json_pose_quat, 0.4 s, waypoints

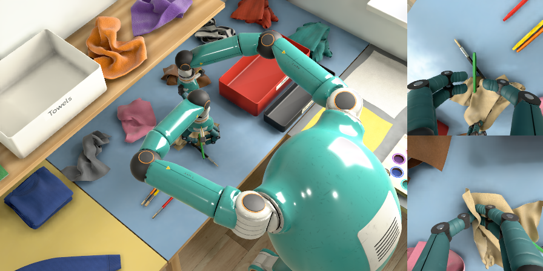R 632 -111 32, -3 1 -100, -100 1 3, 0, tips 0 -5 143, 12 6 145, -12 6 145. L 465 17 74, 1 0 -100, 70 72 0, 23, tips 0 21 129, 12 -20 130, -12 -20 130. Base. Camera -264 768 1614, 39 -41 -82, -76 -65 -4
{"right": {"position": [0.632, -0.111, 0.032], "rotation": [0.007, 0.703, -0.711, -0.013], "gripper": 0.000, "thumb": [0.000, -0.005, 0.143], "index": [0.012, 0.006, 0.145], "middle": [-0.012, 0.006, 0.145]}, "left": {"position": [0.465, 0.017, 0.074], "rotation": [0.003, 0.376, 0.927, 0.001], "gripper": 0.023, "thumb": [0.000, 0.021, 0.129], "index": [0.012, -0.020, 0.130], "middle": [-0.012, -0.020, 0.130]}, "base": [0.000, 0.000, 0.000]}

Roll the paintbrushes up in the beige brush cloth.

{"right": {"thumb": [0.000, 0.004, 0.138], "index": [0.012, -0.002, 0.141], "middle": [-0.012, -0.003, 0.141]}, "left": {"position": [0.465, 0.018, 0.062], "rotation": [0.003, 0.368, 0.930, 0.001], "gripper": 0.024, "thumb": [0.000, 0.020, 0.129], "index": [0.012, -0.019, 0.130]}}
